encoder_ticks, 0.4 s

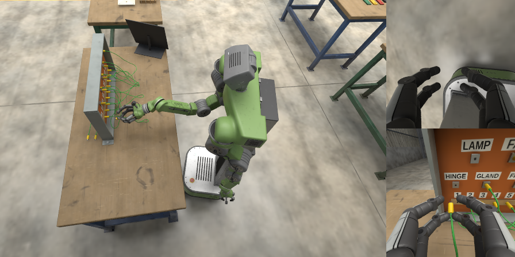R joints -22 -18 61 78 10 -56 110, 649 17 1026, 91 30 -29, 31 -95 -1, 22, tips 18 -19 146, 18 19 147, -18 9 143, -18 -9 143. L joints -17 -52 34 22 2 -24 -153, -147 274 411, -27 11 -96, 96 1 -27, 40, tips 18 28 147, 18 -28 147, -18 -28 147, -18 28 147. Torso joints 646. Base. Camera 227 656 2112, -2 -50 -87, -99 -11 8
1797,1846,2740,2934,2164,1408,3295,22,18,-19,146,18,19,147,-18,9,143,-18,-9,143,1855,1453,2436,2301,2065,1770,309,40,18,28,147,18,-28,147,-18,-28,147,-18,28,147,646,0,0,2048

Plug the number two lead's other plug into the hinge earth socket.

1805,1949,2715,2844,2127,1421,3322,23,18,-19,147,18,19,147,-18,-7,136,-18,7,136,1856,1453,2435,2301,2064,1771,309,40,18,28,147,18,-28,146,-18,-28,146,-18,28,146,646,0,0,2048
